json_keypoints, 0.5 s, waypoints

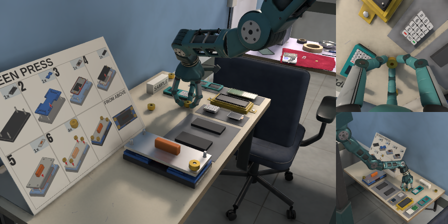R 414 -330 859, 0 0 -100, 18 98 0, 25, tips 0 -20 152, 18 11 153, -18 11 153. Base. Camera 312 689 1392, 14 -86 -49, -98 -18 3
{"arm": {"points": [413.5, -329.6, 979.1, 409.5, -352.2, 859.2, 417.8, -307.8, 859.0], "thumb": [0.0, -20.4, 152.4], "index": [18.2, 10.5, 152.6], "middle": [-18.3, 10.6, 152.7]}, "base": [0.0, 0.0, 0.000]}

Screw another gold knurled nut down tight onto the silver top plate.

{"arm": {"points": [413.8, -329.1, 1001.3, 411.6, -342.3, 881.4, 416.1, -316.5, 881.3], "thumb": [0.0, -10.7, 147.6], "index": [3.6, 1.7, 145.5], "middle": [-4.0, 1.9, 145.3]}}
